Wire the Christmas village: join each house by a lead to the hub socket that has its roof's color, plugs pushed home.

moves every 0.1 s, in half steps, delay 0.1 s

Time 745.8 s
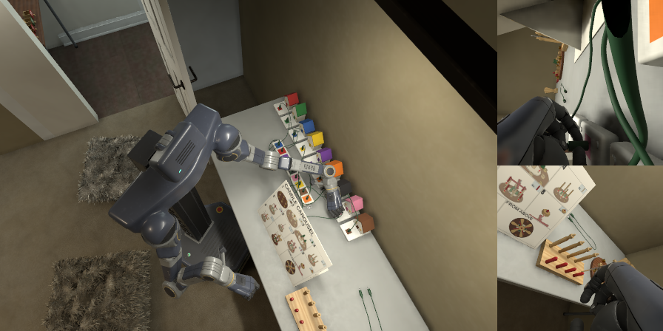C564 R488837276500594466600500498011t518528606i517566608m506543574r490540566l479539560e416849284 L607896375559573466533516593000t515463605i518442610m507455563r490457556l478459551e516842425

hold
hold
L492526499500502504500
hold
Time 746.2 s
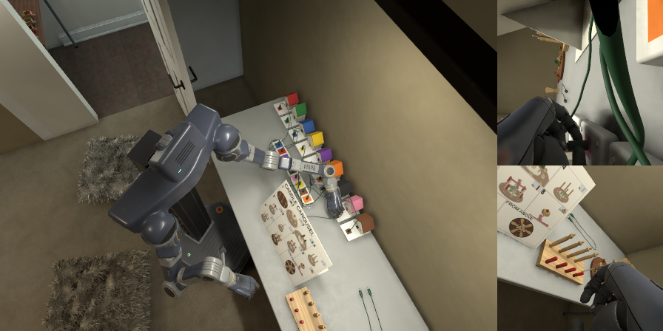C564 R488837276500594466600500498011t518528606i517566608m506543574r490540566l479539560e416849284 L607896375559573466533517593000t515463605i518442609m507455563r490457556l478459551e516842424

hold
L492518499500500502500t506474481i507529476
L492512499t505481488i505522483m500500502r500500502l500501501
L492510499t503495497i502506493m500501507r500502506l501502506
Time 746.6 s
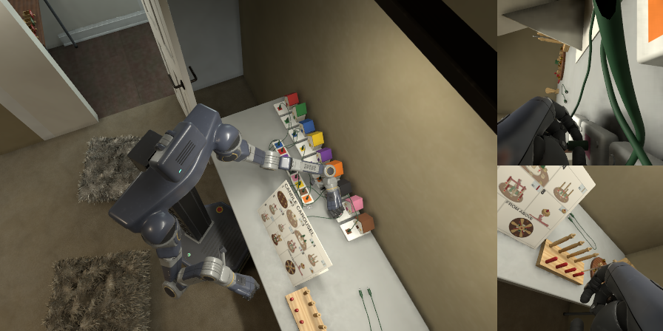C564 R488837276500594466600500498011t518528606i517566608m506543574r490540566l479539560e416849284 L607896375559573466533517593000t515463605i518442610m507455563r490457556l478459551e516842425

L492508501t502507501i499494498m500501506r500502505l501502505
L490504501t502510502i499491498m499501509r500502508
L490498503t502511502i498491499m499500508r500501506l500500502
L481482510t500505501i499495501m500500505r500500506e478512522
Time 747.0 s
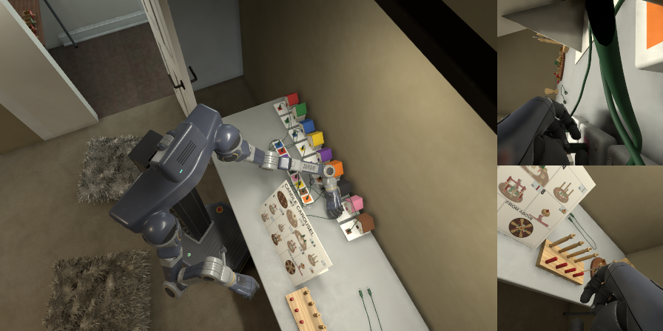C564 R488837276500594466600500498011t518528606i517566608m506543574r490540566l479539560e416849284 L605896376558574466533517593011t517472607i517434607m506457573r490460564l478461556e514843425

L469466516i500499501m500500502r500500504l500500502
L456452523t500499499r500500501
L450446528i500501500r500500499l501500502
L450450528t500499500
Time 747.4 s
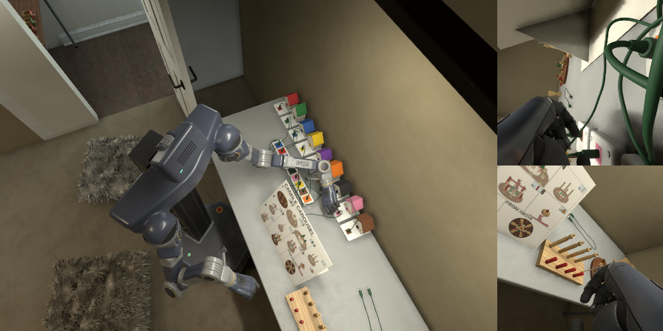C564 R488837276500594466600500498011t518528606i517566608m506543574r490540566l479539560e416849283 L597886381558574466533517593013t517473606i517433608m506457575r490460568l478461558e504848431

L458460523
L469474516r500500499
L481486510
L490494505
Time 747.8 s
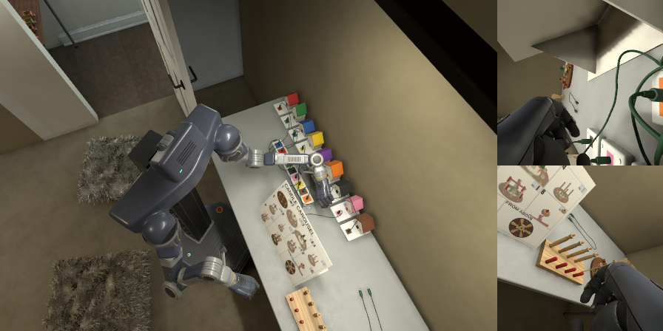C564 R488837276500594466600500498011t518528606i517566608m506543574r490540566l479539560e416849283 L590880384558574466533517593012t517472607i517433608m506457575r490460566l479461559e497851432

hold
hold
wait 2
R524498502510510497500 L498476504505496508500i500501500
R552492504520520494500 L494446506507492515500
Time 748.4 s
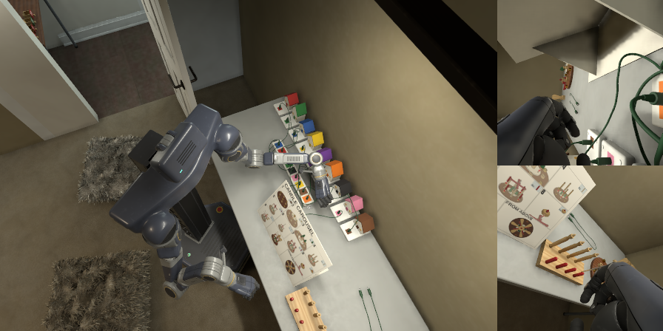C564 R489837276499595467600500497011t518528606i517566608m506543574r490540566l479539560e418848282 L590879385557575466533517593012t517472607i517433608m506457575r490460566l479461559e497851432

R577486508527528492500 L487420509510488521500
R591482513531534490500 L479406510510486523500e526478528
R598480517533538487500 L471396512511484519500
R598478519531540486500 L463394513511486513500
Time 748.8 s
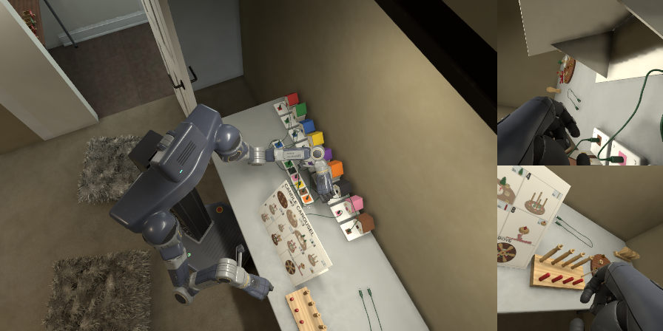C564 R507834278500599489597497475011t518528606i517566608m506543574r490540566l479539560e434841276 L586861387548585477521514597012t517472607i517434608m506457575r490460566l479461559e502847437

R596476521529540484500 L453394512508486505500
R596476523529542482500 L447396510508486499500
R594476527527542482500e571466513 L438402509508488493500
R594476529525542482500 L432406507507490487500
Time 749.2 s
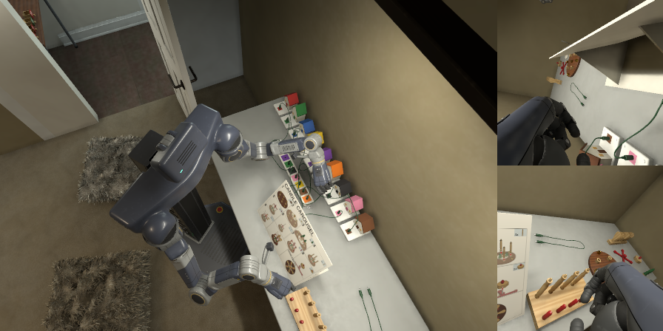C564 R530828284512599510584496445011t518528606i517566608m506543574r490540566l479539560e451835278 L576837390548587489510507599012t517472607i517434608m506457575r490460566l479461559e504844441

R595474531523542480500 L428414507507490481500
R593474533521540480500 L430424507506490479500e508482523
R589474533519540481500 L444444504505492482500
R583476534517538483500 L460464501503496486500
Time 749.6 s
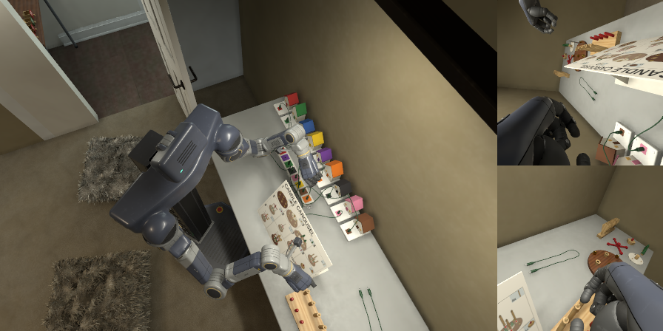C564 R552822291529594520563497422011t518528606i517566608m506543574r490540566l479539560e465828285 L562819393560580497503501600012t517472607i517434608m506457575r490460566l479461559e504842445

R564480527513528487500 L480482500
R541486517509518489500
R519494507504510494500
hold
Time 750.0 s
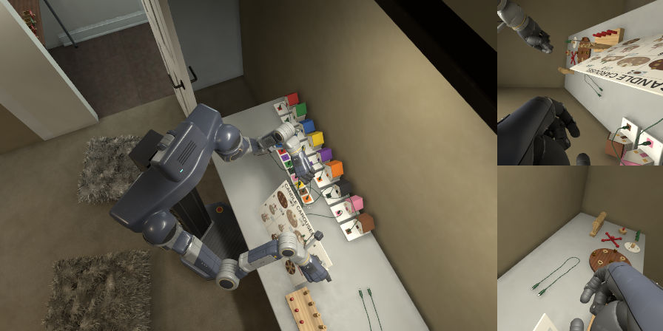C564 R565818297541589522547500412011t518528606i517566608m506543574r490540566l479539560e472823291 L559815393564577499502500600012t517472607i517434608m506457575r490460566l479461559e505841445

hold
hold
hold
hold
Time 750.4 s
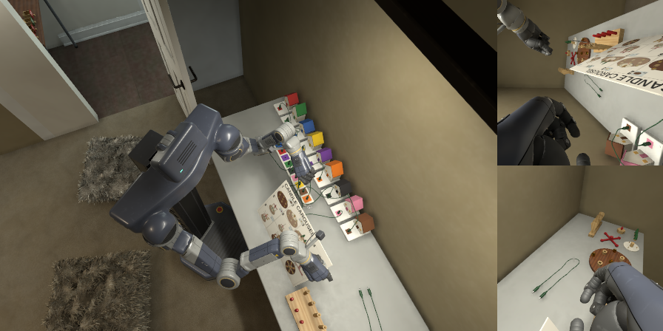C564 R565818297541588521547500411011t518528606i517566608m506543574r490540566l479539560e472823291 L559815393564577499502500600012t517472607i517434608m506457575r490460566l479461559e505841445

hold
R496500496
hold
hold
hold
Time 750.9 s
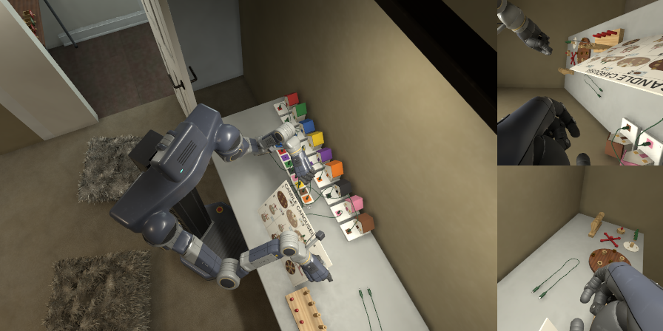C564 R565818296541589522547500411011t518528606i517566608m506543574r490540566l479539560e472823291 L559815393564577498502500600012t517472607i517434608m506457575r490460566l479461559e505841445

B502498502
B507492508
B515484517
B523476525
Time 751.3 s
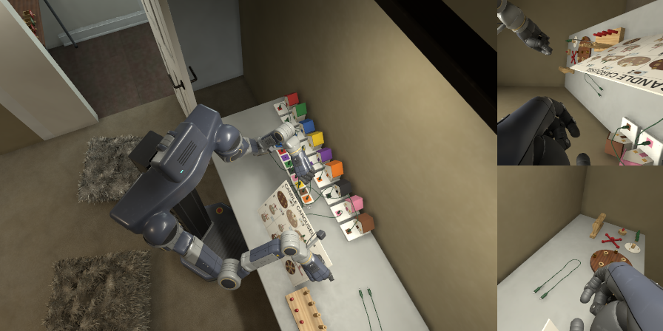C564 R568817296541589522549499413011t518528606i517566608m506543574r490540566l479539560e475823287 L559815393564577500500501600012t517472607i517434608m506457575r490460566l479461559e504841443

B530468532
L500502494 B535462539
B540458544
B543456547
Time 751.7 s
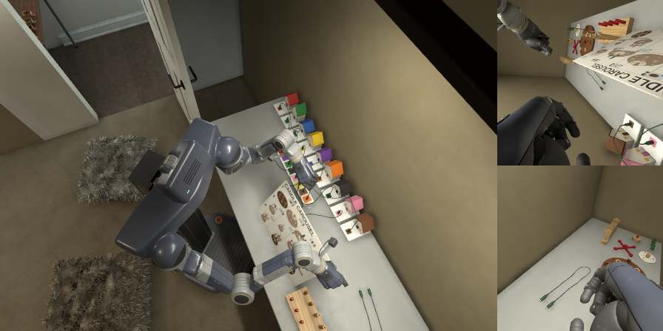C564 R581818290538588527558500419011t518528606i517566608m506543574r490540566l479539560e490823272 L562815385563577507488500599012t517472607i517434608m506457575r490460566l479461559e501841430

B545454549
B545454549
B544455548
B541458545
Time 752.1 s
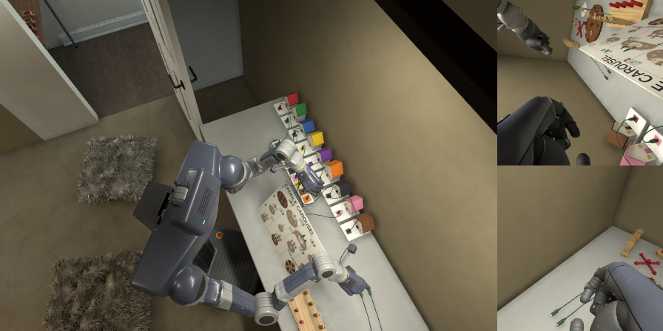C564 R600818287533589532570500428011t518528606i517566608m506543574r490540566l479539560e512823256 L566815378562577517473500596012t517472607i517434608m506457575r490460566l479461559e499841413

B536462540
B531468534
B524475527
B517482519
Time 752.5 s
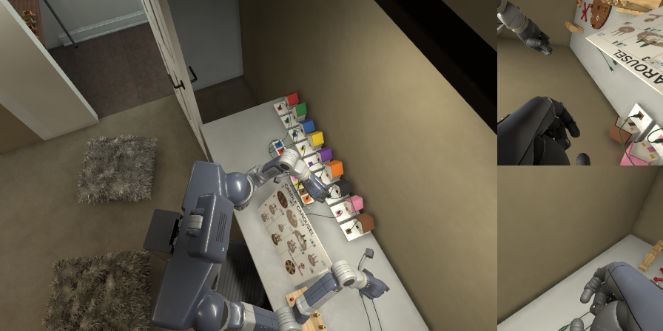C564 R613818287530588536577500436011t518528606i517566608m506543574r490540566l479539560e529823247 L570815373559577524463500593012t517472607i517434608m506457575r490460566l479461559e499841401

B509490511
B504495506
B503491508
B506480516
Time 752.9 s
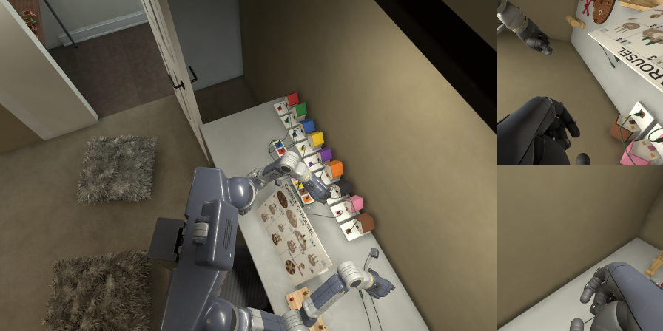C564 R616817288529589536579500439011t518528606i517566608m506543574r490540566l479539560e533823244 L570815374559577525461500592012t517472607i517434608m506457575r490460566l479461559e499841398

L501502492502500500500 B510469526
B515459534
B518451540
B520445545
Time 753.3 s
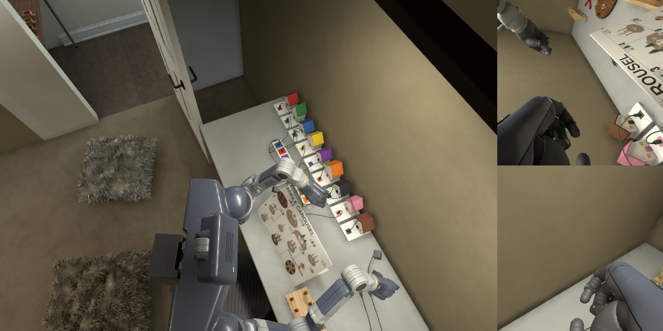C564 R621818286525588539585500447011t518528606i517566608m506543574r490540566l479539560e543823235 L567815366556577531452500588012t517472607i517434608m506457575r490460566l479461559e494841385

B522442550
B523440552
B523440552
B522442550
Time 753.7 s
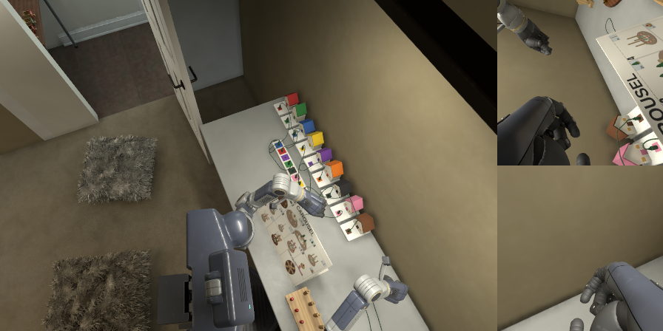C564 R629818285519589543592500460011t518528606i517566608m506543574r490540566l479539560e560823222 L563815356551577539439500579012t517472607i517434608m506457575r490460566l479461559e488841363

B521446546
B518451541
B515459535
B511468528
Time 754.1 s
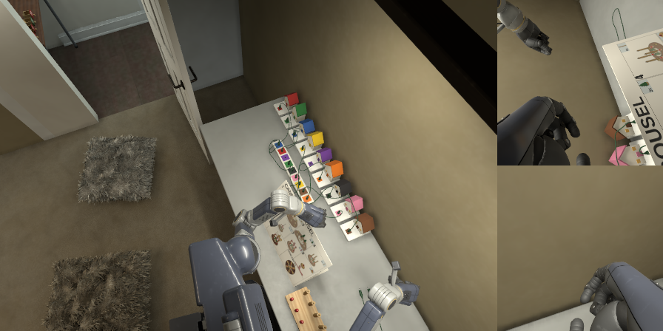C564 R636818284513588545596500473011t518528606i517566608m506543574r490540566l479539560e576823214 L562815346545577546429499571012t517472607i517434608m506457575r490460566l479461559e486841344

B508478519
B504489509
B500494505
B498489509
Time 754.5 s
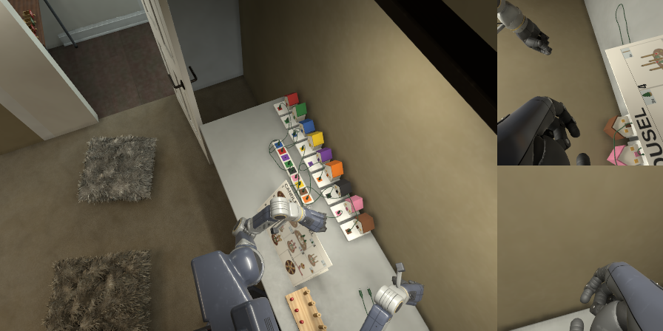C564 R638818285511588545597500476011t518528606i517566608m506543574r490540566l479539560e580823212 L562815344543577547426500568012t517472607i517434608m506457575r490460566l479461559e486841338

B498477518
L499498490 B497465527
B496454535
B496446542
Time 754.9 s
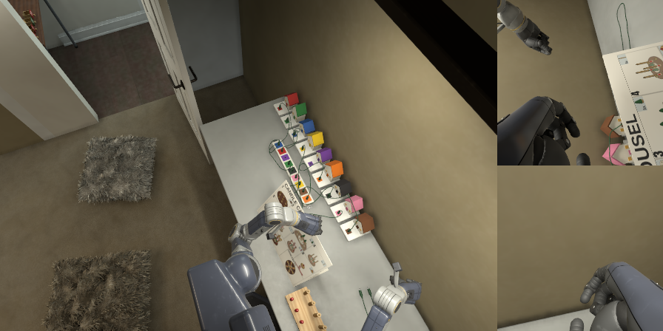C564 R636818283508589546599500484011t518528606i517566608m506543574r490540566l479539560e585823205 L555815336540577550421500562012t517472607i517434608m506457575r490460566l479461559e481841325

B497440547
B497437550
B496436551
B496437550
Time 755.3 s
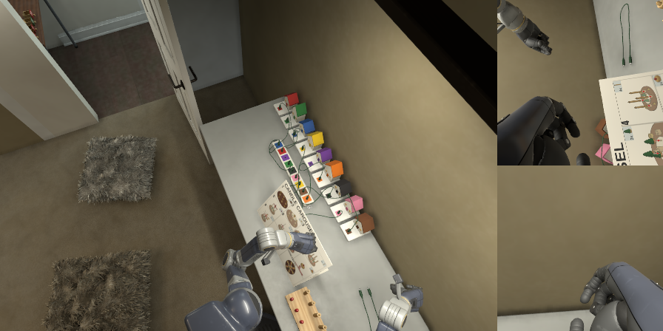C564 R635818279501589547600500499011t518528606i517566608m506543574r490540566l479539560e595823195 L547815319531577556413500549012t517472607i517434608m506457575r490460566l479461559e475841297

B496439548
B496443545
B497450540
B497459533
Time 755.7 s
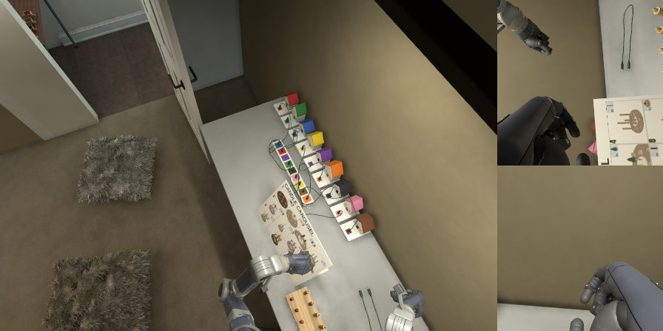C564 R634817274494588546599500513011t518528606i517566608m506543574r490540566l479539560e606823186 L541815302523577560407500537012t517472607i517434608m506457575r490460566l479461559e473841270

B498469524
B498480516
B499492507
hold
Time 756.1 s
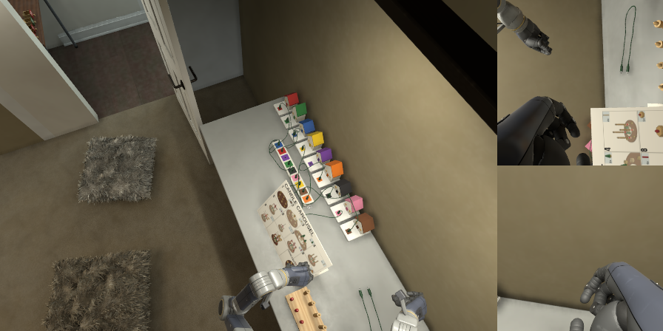C564 R634818273492588546598500518011t518528606i517566608m506543574r490540566l479539560e611823183 L540815295520577561405499532012t517472607i517434608m506457575r490460566l479461559e473841260

hold
hold
hold
hold
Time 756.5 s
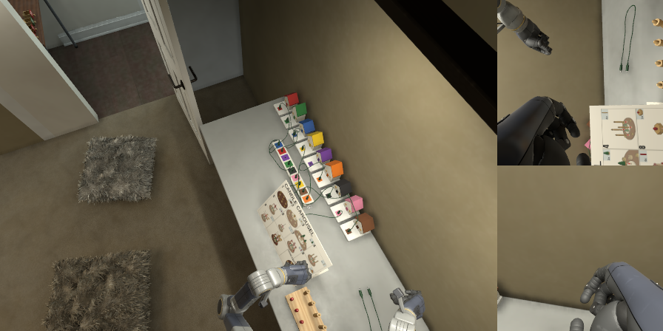C564 R633818274492589546598500518011t518528606i517566608m506543574r490540566l479539560e611823183 L539815297520577561405500532012t517472607i517434608m506457575r490460566l479461559e473841260

hold
hold
hold
R498532496
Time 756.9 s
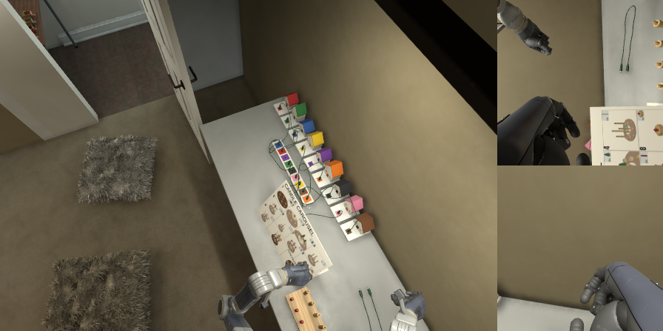C564 R634818273492589546598500518011t518528606i517566608m506543574r490540566l479539560e611823183 L539815296520577561405500532012t517472607i517434608m506457575r490460566l479461559e473841260

R500566494
R499596490
R499612490
R499622490
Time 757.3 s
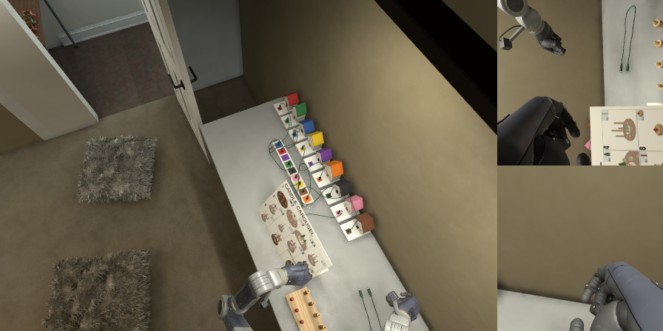C564 R633837272492589546598500518011t518528606i517566608m506543574r490540566l479539560e606834176 L539815296520577561405500532012t517472607i517434608m506457575r490460566l479461559e473841260

R499622492e479544459
R497622492e479538461
R497620492e475534468
R498616496e476526478
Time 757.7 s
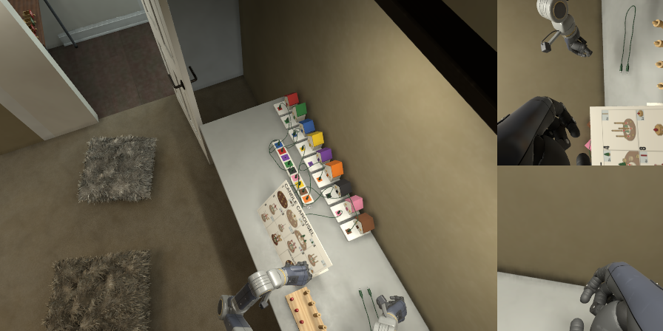C564 R633863271492589546598500518011t518528606i517566608m506543574r490540566l479539560e601843168 L539815296520577561405500532012t517472607i517434608m506457575r490460566l479461559e473841260

R496608502e481516487
R496584506
R497554508
R498526504
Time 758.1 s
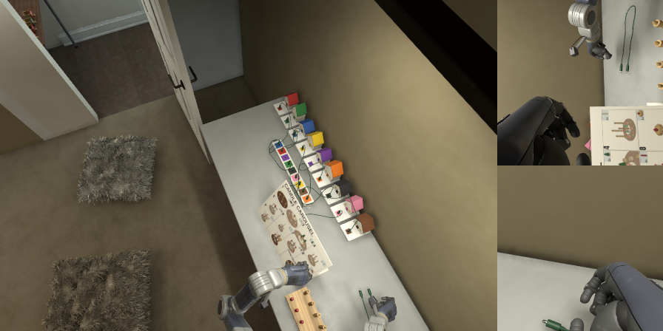C564 R632882273492589546598500518011t518528606i517566608m506543574r490540566l479539560e597846166 L539815296520577561405500532012t517472607i517434608m506457575r490460566l479461559e473841260

R500508500
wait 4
R500500498
hold
R500500498
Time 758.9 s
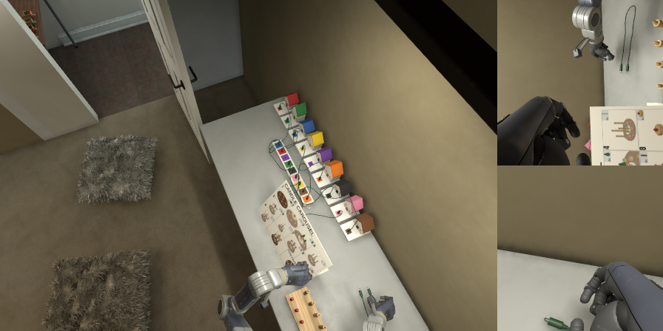C564 R632882273492588546598500517011t518528606i517566608m506543574r490540566l479539560e597845167 L539815296520577561405500532012t517472607i517434608m506457575r490460566l479461559e473841260

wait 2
R500522504
R499544510
R497560518502498500500
R498568522502496500500
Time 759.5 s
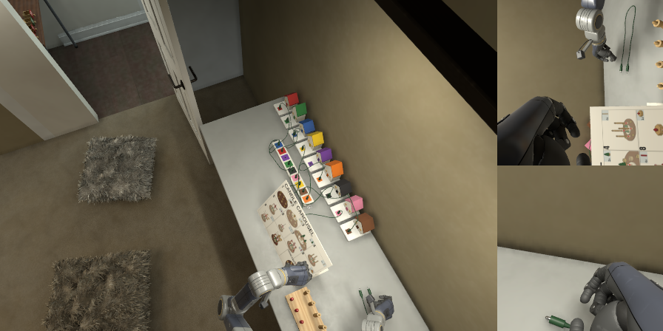C564 R632889275492588546598500518011t518528606i517566608m506543574r490540566l479539560e596845169 L539815296520577561405500532012t517472607i517434608m506457575r490460566l479461559e473841260

R498566522
R498556520
R497538514
R497524508
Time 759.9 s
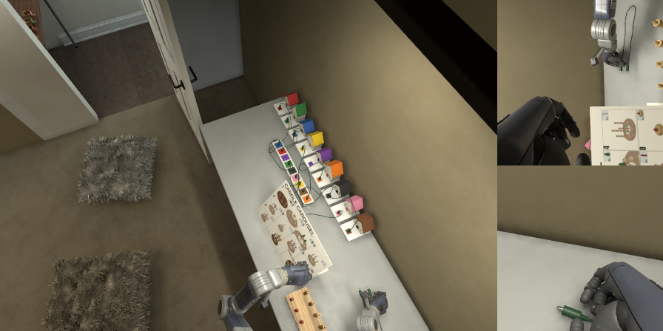C564 R632902280491588546598500519011t518529606i517566608m506543574r490540566l479539560e595841176 L539815296520577561405500532012t517472607i517434608m506457575r490460566l479461559e473841260

R498518500500500500500
R500506500
R500504498
hold
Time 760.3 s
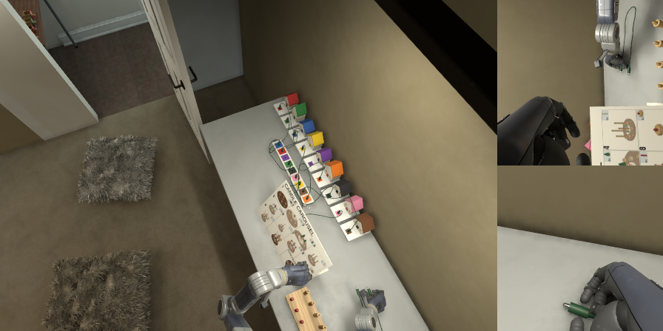C564 R632904281491588546598500519011t518529606i517565608m506543574r490540566l479539560e595841177 L539815296520577561405500532012t517472607i517434608m506457575r490460566l479461559e473841260

hold
Rt500504500i501495500
hold
hold
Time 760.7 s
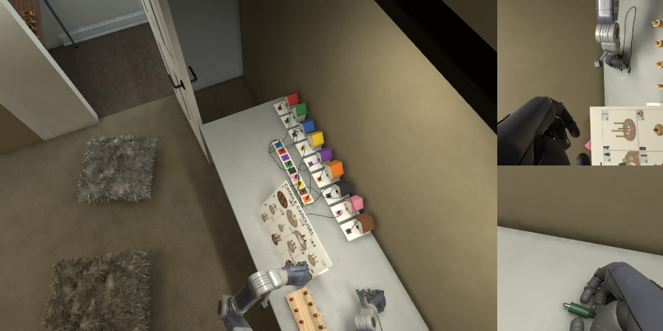C564 R632904281491588546598500519008t518530606i518563608m506543574r490540566l479539560e595841177 L539815296520577561405500532012t517472607i517434608m506457575r490460566l479461559e473841260

Ri500495500
Rt499502500i500495500
hold
Rt499500500i500500501
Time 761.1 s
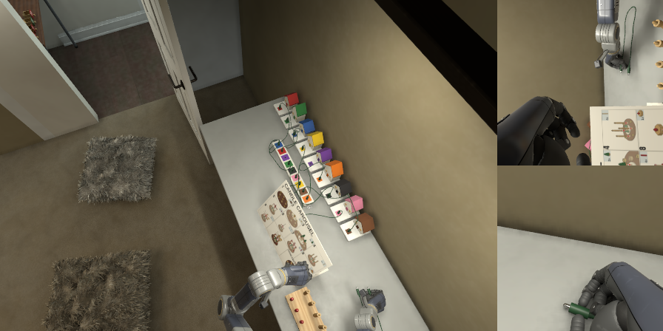C564 R632904281491588547598500519003t518533606i518558608m506543574r490540566l479539560e595841177 L539815296520577561405500532012t517472607i517434608m506457575r490460566l479461559e473841260

Rt500501499i500498499r500500499
Rt500504498i501496497m500500497r500500497l500500498
Rt501506498i501494497
R500504496m500500497r500500497l501500497
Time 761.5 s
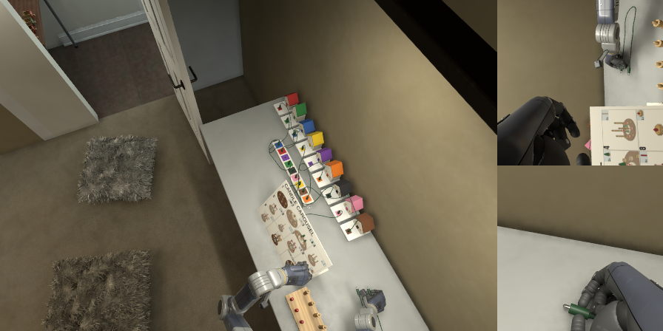C564 R632904281491588546598500519001t518534605i519557607m506544573r490540565l479539559e594841177 L539815296520577561405500532012t517472607i517434608m506457575r490460566l479461559e473841260

Rt500506498i501494498m500500497r500500497
Ri501494498m500500497r500500497l501501497
Rm500500497r500500497
Rm500500497r500500497l500500498
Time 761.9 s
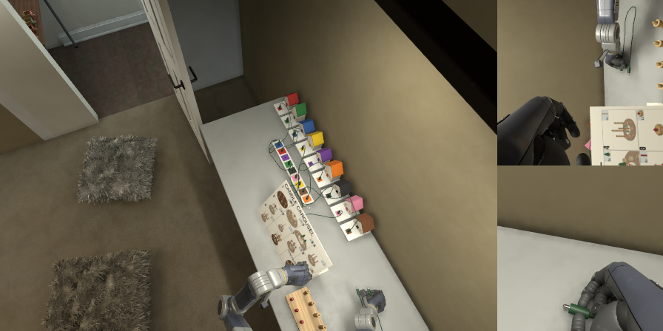C564 R632904281491588546598500519000t518535605i519556607m506544568r490540561l479540555e595841177 L539815296520577561405500532012t517472607i517434608m506457575r490460566l479461559e473841260

Rm500500497r500500497l500500498 L500500496
R500496498e502492500 L500494496e501486508
R500484498m500500497r500501498l500501498e502478500 L500480498e501474508
R500468498t501505498e502464500 L500468498e501460508
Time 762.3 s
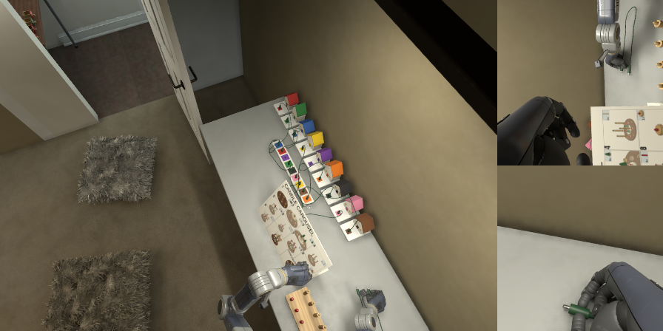C564 R632902281491588546598500519000t518535606i519556608m506544565r491540558l479540553e595839177 L539813296520577561405500532012t517472607i517434608m506457575r490460566l479461559e473839261

R500454498t501503499i501496498m500501498r499501499e502460498 L500458496e499450510
R500446498t501502499i501497498m500501500r499502500l500501500e502460496 L500448494e497442518
R500452498m500501501e502460498 L500452496e499446516
R500460498m500500502l500500501e502458500 L500460498e501452510
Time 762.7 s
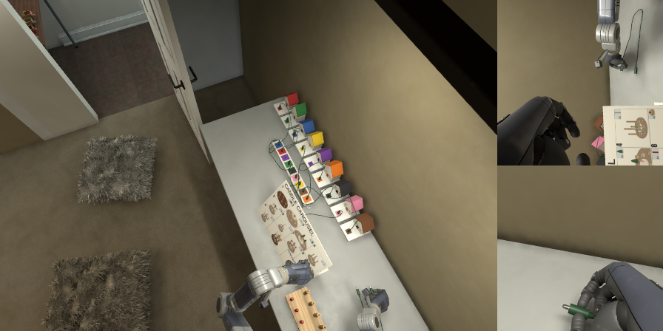C564 R632891281491588546598500519002t518534606i519557608m506545564r490542558l479541552e595831176 L539802296520577561405500532012t517472607i517434608m506457575r490460566l479461559e473829262

R500464498r500500501e502458502 L500462498e500456506
R500462498e502458502 L500462496e500454506
R500460498e500458500 L500462496e500454506
R500460498e500458502 L500462496e500454506
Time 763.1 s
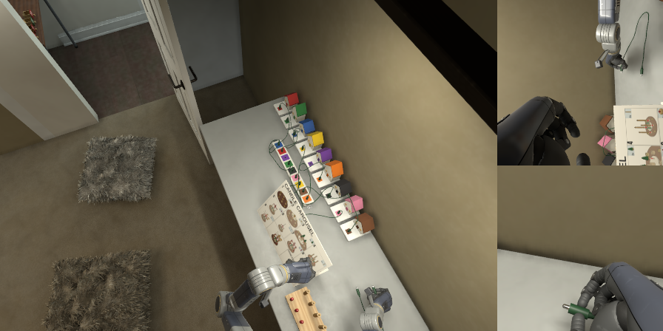C564 R632882281491588546598500519001t518534606i519557608m506544565r490542558l478541553e595822176 L539794296520577561405500532012t517472607i517434608m506457575r490460566l479461559e473820262

R500462498e500458502 L500462496e500454506
R500462498e502458502 L500462498e500454506
R500460498e502458502 L500462498e501454508
R500462498e502458502 L500464496e500456506
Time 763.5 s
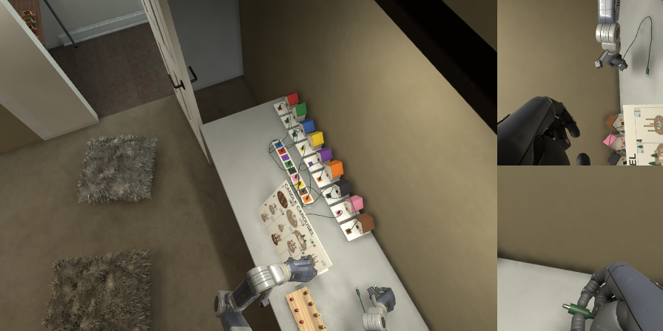C564 R632874281491588546598500519001t518534606i519557608m506544565r490542558l478541553e595813176 L539785296520577561405500532012t517472607i517434608m506457575r490460566l479461559e473811262

R500466498e500458502 L500466496e500458504
R500474498e498458504 L500472496e500464496
R500486498e498470504 L500484496e500476496
hold
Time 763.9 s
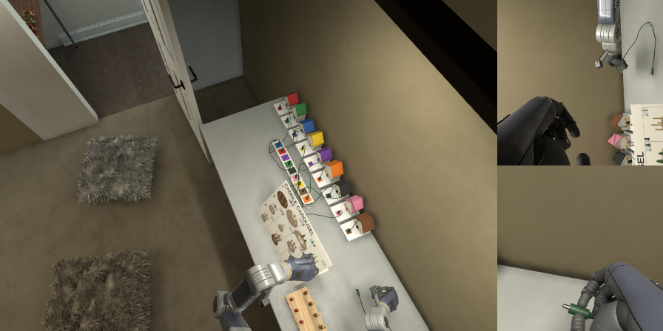C564 R632868281491588546598500519001t518534606i519557608m506544565r490542558l478541553e594805177 L539779296520577561405500532012t517472607i517434608m506457575r490460566l479461559e473805260

hold
hold
hold
hold
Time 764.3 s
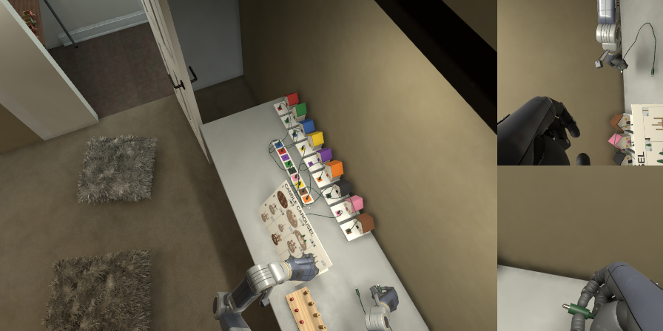C564 R632868281491588546598500519001t518534606i519557608m506544565r490542558l478541553e594805177 L540779296520577561405500532012t517472607i517434608m506457575r490460566l479461559e473805260

R500500496
hold
R501484492t500503498i500496498
R503454482t500504498m500500499r500501499l500500499
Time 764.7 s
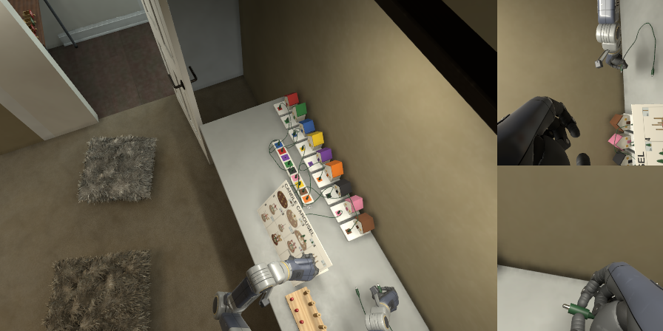C564 R632866281491588546598500519001t518534606i519557608m506544565r490542558l478541553e595805176 L539779296520577561405500532012t517472607i517434608m506457575r490460566l479461559e473805260

R506424471500500498500i500495498r500501498l500501499
R507400461500500496500t501505498m500501498
R509386457498500494500t501506498i501493497l500501499
R509382455497498492500t501507497e518504475
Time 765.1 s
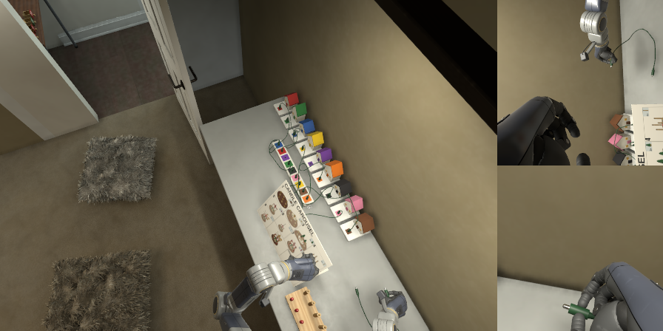C564 R633846273494589546598497519002t518534606i518556608m506545564r490543557l478542552e596810167 L540779296520577561405500532012t517472607i517434608m506457575r490460566l479461559e473805260

R507380457497498490500t501508497i502492496m500500499e521496482
R507380457497500490500t501509496i502491495e521492492 L500502498
R507378457497500488500t501510495i502490494r500501499e522486500
R507378455497498486500e527482508
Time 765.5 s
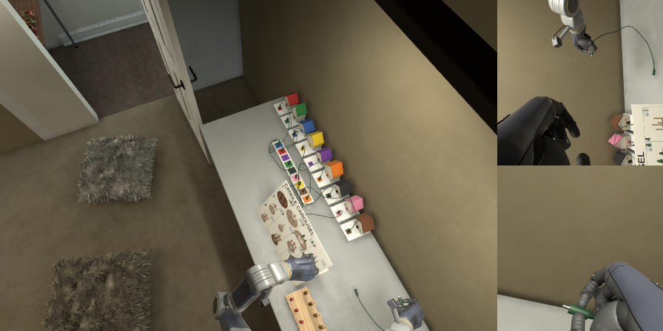C564 R635819264500590544597490520001t518535606i519556608m506545563r490543556l478542551e600809164 L540779296520577561405500532012t517472607i517434608m506457575r490460566l479461559e473805260

R509378455497498482500t501511495e531474514
R509378457494498478500e536468519
R513378465494496470500e540462521
R520382472495494460500e541462517
